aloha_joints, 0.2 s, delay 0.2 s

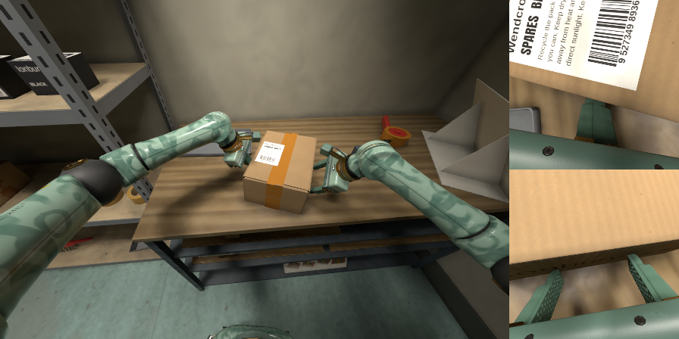R joints 51 45 -47 106 83 -79 -12, 550 -176 67, 43 42 -80, 90 -25 35, 80. L joints 78 22 -73 75 98 -77 -38, 608 41 69, 23 -43 -88, -91 23 -35, 0. Torso joints 319. Base. Head 3 45. Camera 155 4 498, 71 4 -71, 5 -100 0
[1.356, 0.383, -1.278, 1.312, 1.707, -1.345, -0.664, 0.00, 0.891, 0.784, -0.816, 1.857, 1.448, -1.387, -0.210, 0.72, 0.319, 0.000, 0.000, 0.000, 0.053, 0.786]

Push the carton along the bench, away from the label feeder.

[1.319, 0.579, -1.309, 1.645, 1.590, -1.321, -0.353, 0.00, 0.921, 0.727, -0.848, 1.835, 1.529, -1.405, -0.337, 0.72, 0.319, 0.000, 0.000, 0.000, 0.053, 0.786]
